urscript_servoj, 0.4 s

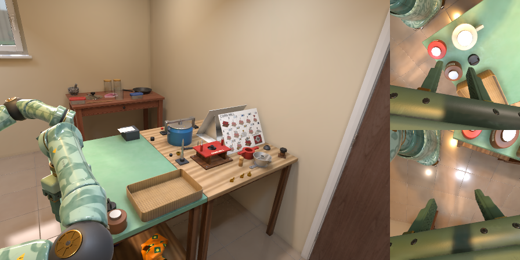R joints 115 39 -77 121 -114 129 -72, 378 -139 320, -1 0 -100, 93 36 0, 72. L joints 118 35 -92 110 145 -114 61, 441 125 281, 0 0 -100, 78 62 0, 45. Torso joints 282. Base. Camera 281 -705 782, 64 66 -39, 74 -67 6
servoj([1.9991, 0.6795, -1.3411, 2.1097, -1.9915, 2.2491, -1.2530]) # right
rq_move(88) # right
servoj([2.0627, 0.6053, -1.6027, 1.9160, 2.5242, -1.9862, 1.0693]) # left
rq_move(151) # left
set_torso([0.282])
set_base([0.000, 0.000, 0.0000])

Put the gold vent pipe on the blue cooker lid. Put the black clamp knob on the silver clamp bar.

servoj([1.9986, 0.6821, -1.3412, 2.1101, -1.9913, 2.2485, -1.2549]) # right
servoj([2.0629, 0.6027, -1.6032, 1.9141, 2.5245, -1.9864, 1.0700]) # left
set_base([0.006, -0.065, 0.1647])
